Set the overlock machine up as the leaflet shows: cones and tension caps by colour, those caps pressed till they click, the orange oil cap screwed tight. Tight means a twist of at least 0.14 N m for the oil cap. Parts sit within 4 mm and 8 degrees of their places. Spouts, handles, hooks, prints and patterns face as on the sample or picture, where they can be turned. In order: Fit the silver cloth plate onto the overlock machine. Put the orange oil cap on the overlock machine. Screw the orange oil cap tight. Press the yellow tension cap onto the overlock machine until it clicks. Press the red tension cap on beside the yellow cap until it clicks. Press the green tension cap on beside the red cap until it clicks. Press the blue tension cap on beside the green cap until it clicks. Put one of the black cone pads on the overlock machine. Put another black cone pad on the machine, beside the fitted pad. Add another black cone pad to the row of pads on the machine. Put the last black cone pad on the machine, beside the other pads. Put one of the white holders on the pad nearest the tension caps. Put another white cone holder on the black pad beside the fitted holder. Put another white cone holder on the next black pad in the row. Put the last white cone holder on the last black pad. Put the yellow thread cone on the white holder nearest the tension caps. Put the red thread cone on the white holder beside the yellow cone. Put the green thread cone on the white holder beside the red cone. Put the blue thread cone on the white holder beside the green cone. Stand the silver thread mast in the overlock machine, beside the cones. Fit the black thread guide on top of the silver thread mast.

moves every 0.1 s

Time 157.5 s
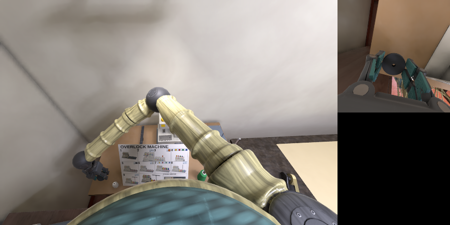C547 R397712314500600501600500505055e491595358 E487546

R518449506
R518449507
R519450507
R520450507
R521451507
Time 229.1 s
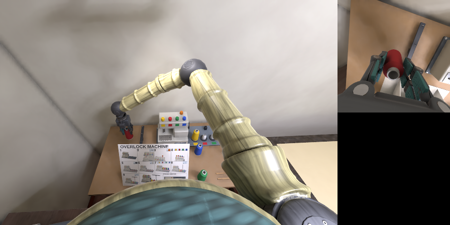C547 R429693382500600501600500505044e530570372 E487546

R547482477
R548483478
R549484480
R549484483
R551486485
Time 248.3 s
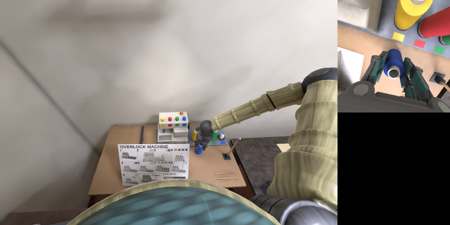C547 R559710361500600500600500505042e640566342 E487546

R516460509e523480474
R521456511e527480468
R524454514e529483464
R528455517e529488462
R532460518e526494463
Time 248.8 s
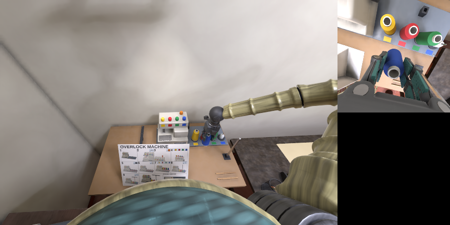C547 R570687368499600500600501505042e656557323 E487546

R537467522e525501464
R542476525e522507468
R545487526e517510475
R547497528e513511481
R546508527e507510490
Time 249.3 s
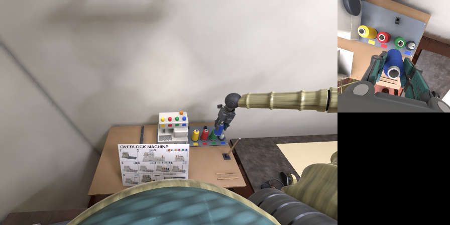C547 R593677382499600500600501505042e668561307 E487546

R543517525e502508498
R537526522e497507507
R529530518
R518529511
R508523505
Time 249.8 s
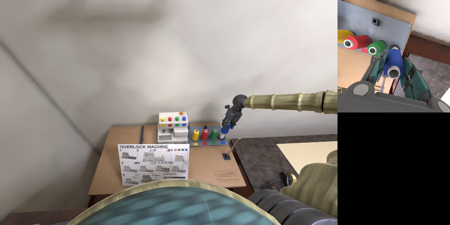C547 R611690392499600500600501505042e666564310 E487546

R503513501
R500505500
R499501499
hold
hold
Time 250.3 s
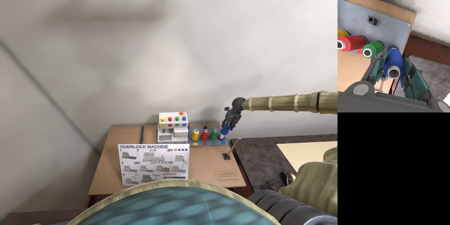C547 R612694393500600500600500505042e665564312 E487546

hold
hold
R499506500
R498514500
R498515500
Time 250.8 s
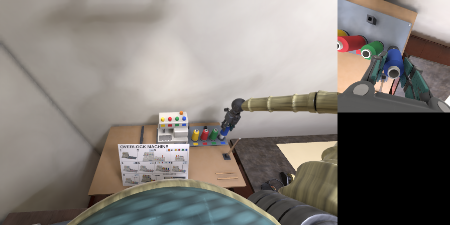C547 R612697393500600500600500505042e664565315 E487546

R498513500
R499509500
R499506499
R499505500
R499507500
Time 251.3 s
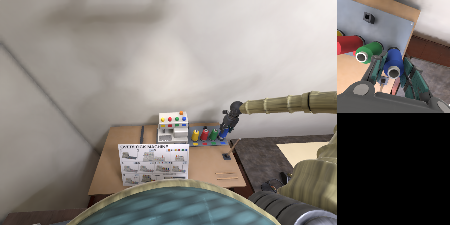C547 R612703393500600500600500505042e661565318 E487546

R500512499
R500516499
R499514500
R499509500500500500512
hold
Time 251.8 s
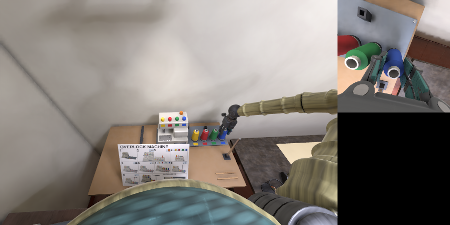C547 R612710393500600500600500505046e659567322 E487546

hold
hold
hold
hold
R499490499
R499479499
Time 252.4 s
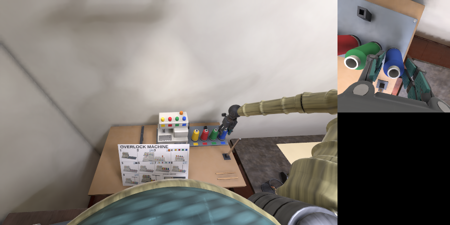C547 R612709393500600500600500505054e659567321 E487546

R499469499
R499463495500500500493
R500461486
R500461476499500500486
R499462471
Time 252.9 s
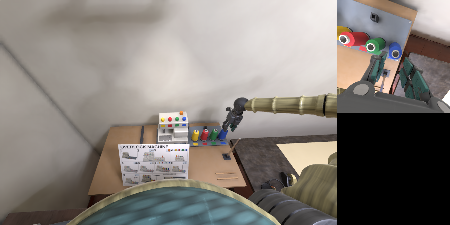C547 R612689388500600500600500505040e670566305 E487546

R499461471500500499494
R499464472
R499467472499500500500
R499468470e511551455
R499468466e506545458
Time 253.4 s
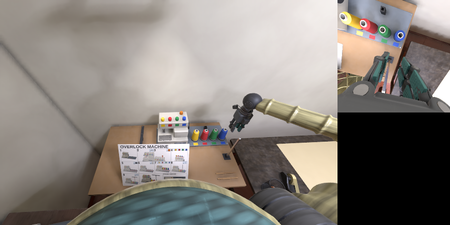C547 R611670373499600501600501505034e681591276 E487546

R500473465e503540461
R499479467e500535467
R499490473
R499503483
R499508492
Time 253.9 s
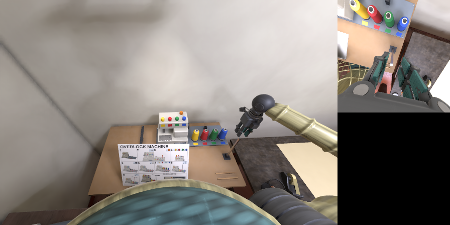C547 R612661358500600501600500505034e681608260 E487546

R499506498
R499503500
hold
hold
hold
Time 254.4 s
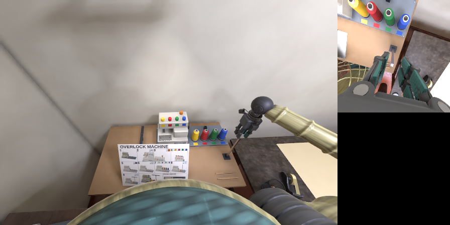C547 R611663357500600500600500505034e681608259 E487546

hold
hold
hold
R499506500
R498514501
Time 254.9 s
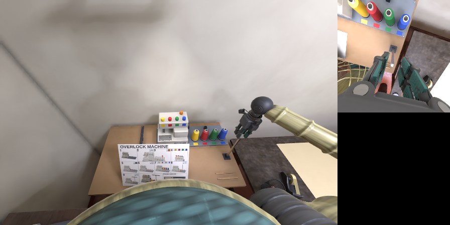C547 R611664357500600500600500505034e681608259 E487546

R498521501500500499500
R499525500
R500526500
R500525500500500500500e500499503
R499523499e500500502
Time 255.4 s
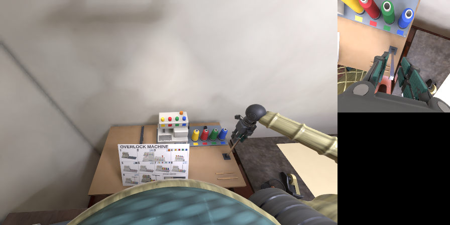C547 R611678357501600499600499505034e682605262 E487546

R499518499
R499511499
R499505500
hold
hold
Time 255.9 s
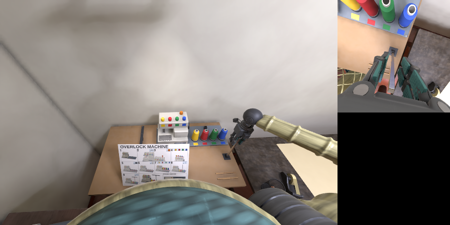C547 R611684357501600500600499505034e682604263 E487546

R500499499500500500466
hold
hold
R499500500
hold
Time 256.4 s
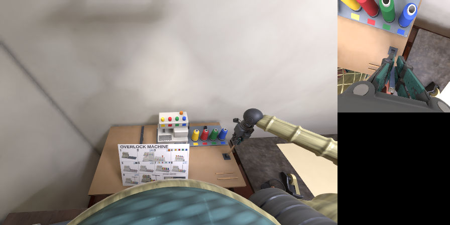C547 R611684357501600500600500505009e682605263 E487546

hold
R499498500
R499492500
R499484500
R499478499
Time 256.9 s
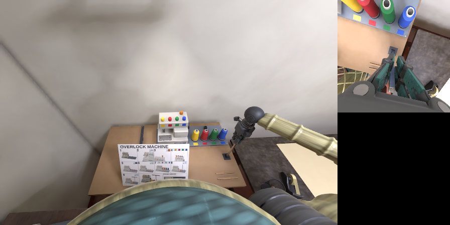C547 R611679357500600500600500505009e682605262 E487546

R499475500
R498472503
R496471509
R491470520
R486469530
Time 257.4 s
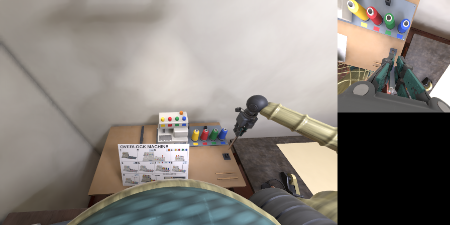C547 R608664364500600500600500505009e681601267 E487546

R483468535
R482467536
R481468538
R480473540
R479480544
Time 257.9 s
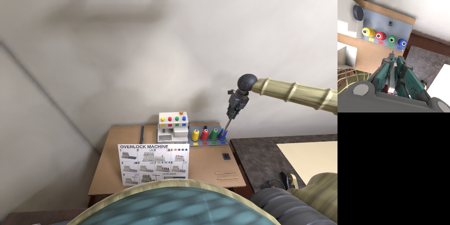C547 R598648385501600499600499505009e675570293 E487546

R478488546
R478497547
R478506546501500501500
R480516543
R482524539
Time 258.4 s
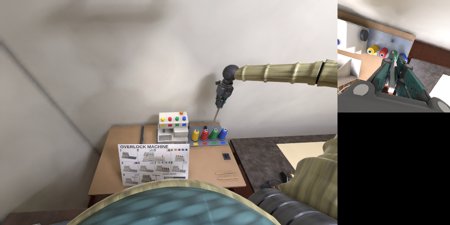C547 R587651410500600499600500505009e657549320 E487546

R485528533
R488528526
R494524514
R499519503
R501512498
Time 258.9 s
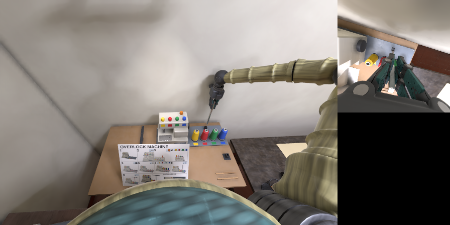C547 R583664419500600499600500505009e646550333 E487546

R501506498
hold
hold
hold
hold
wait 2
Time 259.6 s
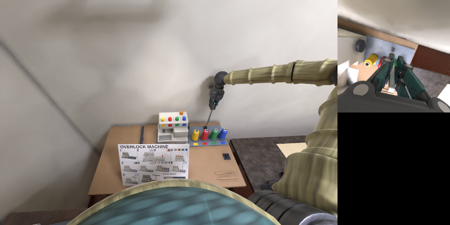C547 R583665419500600500600500505009e646551333 E487546

hold
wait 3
R499506500
R498513500
R498515500
R499513500
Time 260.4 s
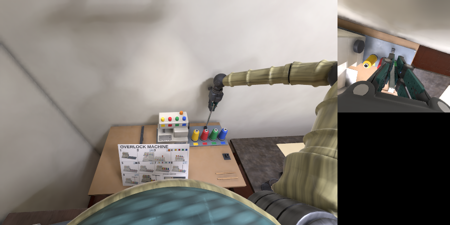C547 R582670419500600499600500505009e644552335 E487546

R500509500
R500506500
R499506499
R499507499
R499507500
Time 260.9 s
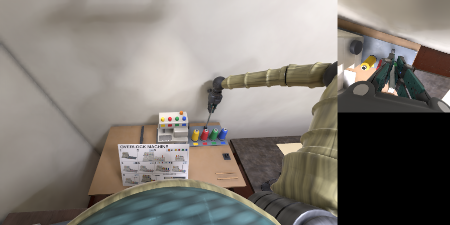C547 R583674419500600500600500505009e644554337 E487546

R499507500
R499506499
R500505499
hold
hold
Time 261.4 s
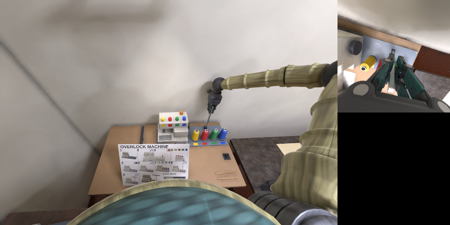C547 R583676420500600499600500505009e643555337 E487546

R500508499
R499513499
R499517499
R500518499501500500500
R501518499
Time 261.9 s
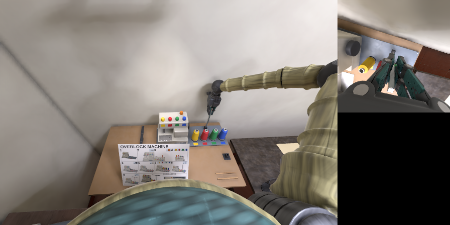C547 R582680419500600500600500505009e642556339 E487546

R500517499
R500514499
R501514499
hold
hold
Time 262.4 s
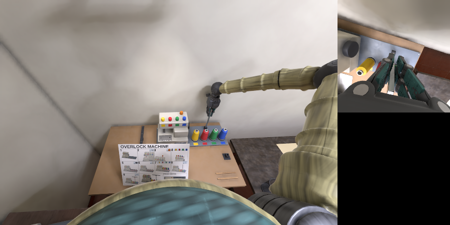C547 R582684420500600500600500505010e641558340 E487546

hold
hold
R501505499
R501502499
R501500500
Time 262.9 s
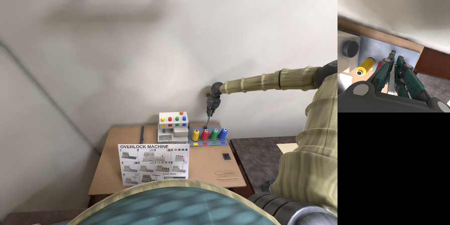C547 R582683419500600500600500505009e642558339 E487546

R501500500500500500517
hold
hold
hold
R499497499
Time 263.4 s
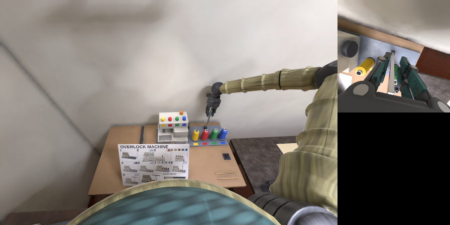C547 R583684419500600500600500505026e642558339 E487546

R499488499
R499478500
R499467499
R498461499
R495461498
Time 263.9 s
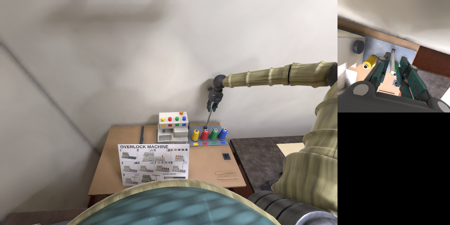C547 R582668419500600501600500505026e645553335 E487546

R488466497500500499503
R473477494
R458488492499500500505
R450494490
R447494489500500500503
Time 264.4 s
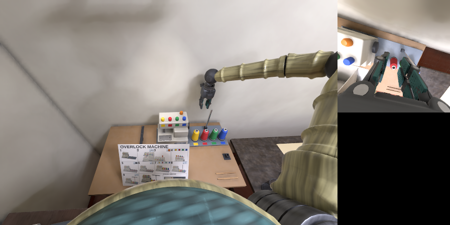C547 R563659415500600500600500505035e639546338 E487546

R447497488
R446500488500500500504
R444502488
R445502489500499501503
R446502489
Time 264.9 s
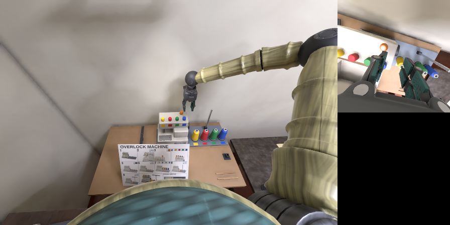C547 R533659408500600500600500506043e622541349 E487546

R446501488500500500503
R447501488
R445502488
R446503489
R446502489
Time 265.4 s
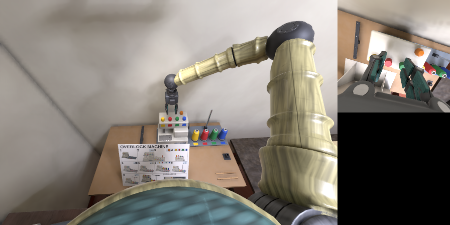C547 R504660402501600500600499506046e599538360 E487546

R446503488
R446505488e455500513
R447508489e454503512
R448514489e455507511
R454523490500500501500e456515511
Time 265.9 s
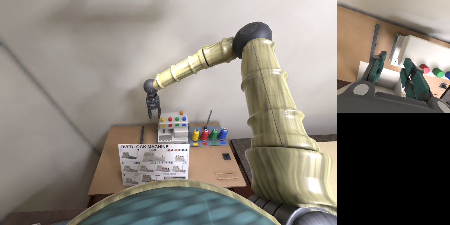C547 R475666396501600500600499506046e573540368 E487546

R459532492e458521511
R466540493e462526510
R470545493e464530509
R474548494e467532507
R477549495e469535506
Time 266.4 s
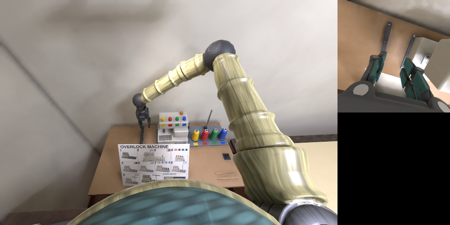C547 R457689392501600500600499506046e551555373 E487546

R478550495e470535504
R478548496
R480546496
R482543497
R487535498
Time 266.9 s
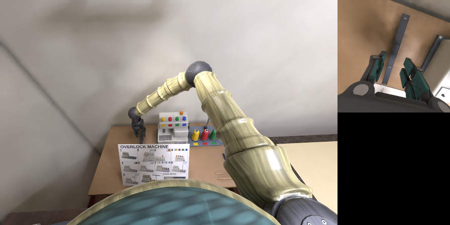C547 R446714390501600500600499506046e535575373 E487546

R494525499
R499514500
R500506500
hold
hold
hold
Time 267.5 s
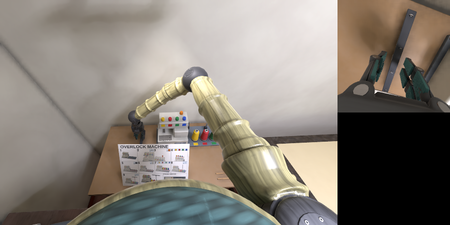C547 R445720390500600500600500506046e532581373 E487546

R501500500
hold
R500500500
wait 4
R501500500
hold
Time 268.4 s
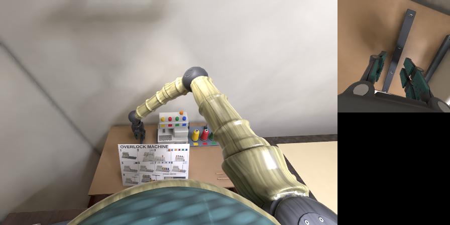C547 R445720390500600500600500506046e532581373 E487546

hold
hold
R502507501
R504514502
R503518501
R501517501
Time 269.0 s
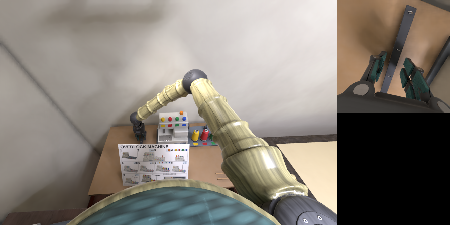C547 R446725390500600500600500506046e532585373 E487546

R500511500
R499505499
hold
R500501500
R500500500500500500464
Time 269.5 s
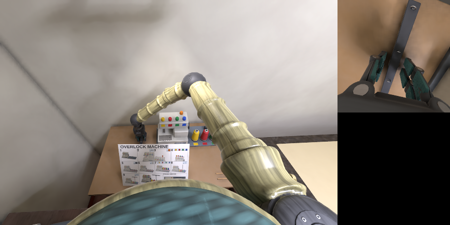C547 R446729390500600500600500506046e531587373 E487546

hold
hold
hold
R500498500
R500490500500501500500
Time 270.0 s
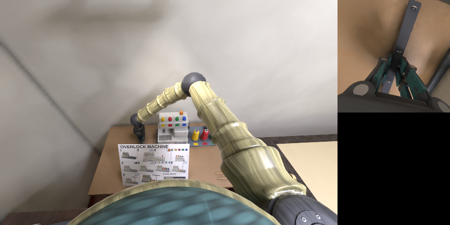C547 R446728390500600500600500506021e531587373 E487546

R502480500500502500500e504481501
R507468501500506500500
R513460503500509500500
R517455503499511500500
R518451504499512500500
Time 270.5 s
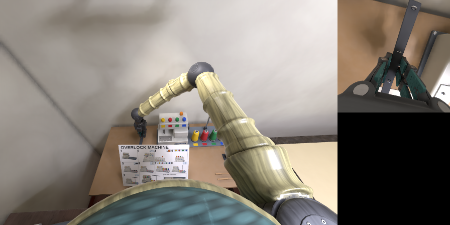C547 R451712391500600500600500493021e539574374 E487546

R519450504499513500500
R519450504499513500500e525461496
R520449504500513499500
R522450504499513499500
R524451505499513500500
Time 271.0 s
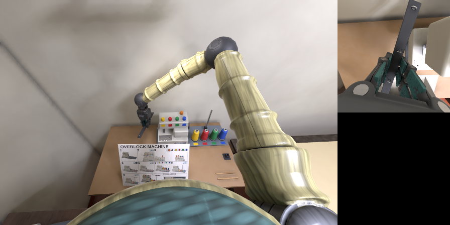C547 R462683394500600500595500469021e554550372 E487546

R527454506499513500500
R532459507500513499500
R538464509500513499500
R544473509499514500500e539478487
R548481510499514500500e540484487
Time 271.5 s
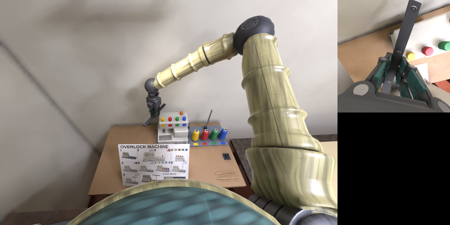C547 R481662398499600500584500446021e574535366 E487546

R551488511500513499500e541489487
R551492511500513499500e540493487
R552495512500513499500e539495487
R551497511500512500500e538497486
R552498511500513500500
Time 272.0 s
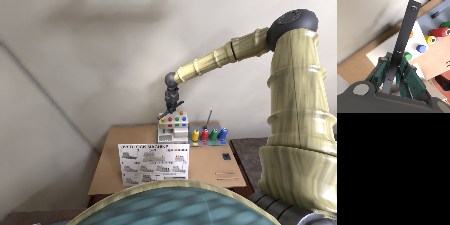C547 R509658404499600500568500427021e597531358 E487546

R552498511500513499500
R552496511500512499500
R551497511500512499500
R551497511500513500500
R552498511500513500500
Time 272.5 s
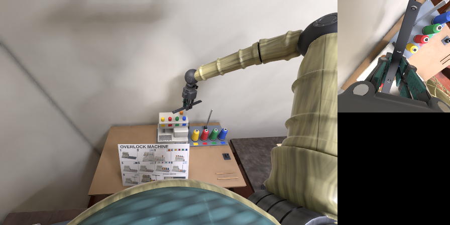C547 R538657411500600500548500412021e617532349 E487546

R552498511500513499500
R551497511500512499500e527502482
R551498511500512499500e526503482
R551498511500513500500e525504482
R551500510500513500500e523507484
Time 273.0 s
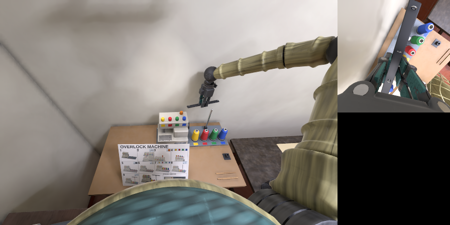C547 R567656417499600500526500403021e633535339 E487546

R550501510500513499500
R546501510500511499500
R539502508500509499500
R526505506500506499500
R513508503501503499500
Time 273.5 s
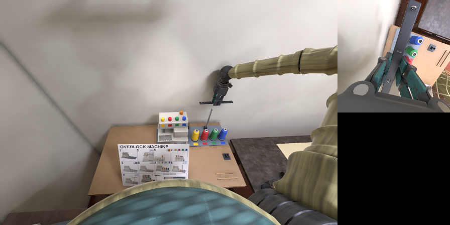C547 R590658422500600499507499400021e642539332 E487546

R504507501
R500504500
R499501499500500500500
hold
hold
hold
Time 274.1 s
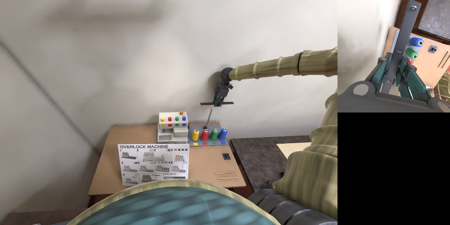C547 R591660422500600500506500400021e643540332 E487546

hold
hold
hold
R498499499
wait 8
R495499496
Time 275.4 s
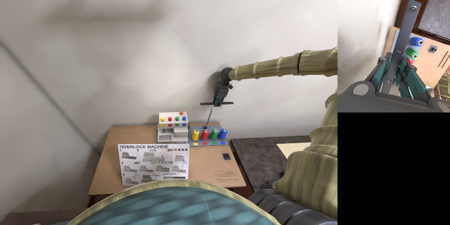C547 R591660422500600500506500400021e643540332 E487546

R489499492
R484499488
R483500487
R485500489
R490500493
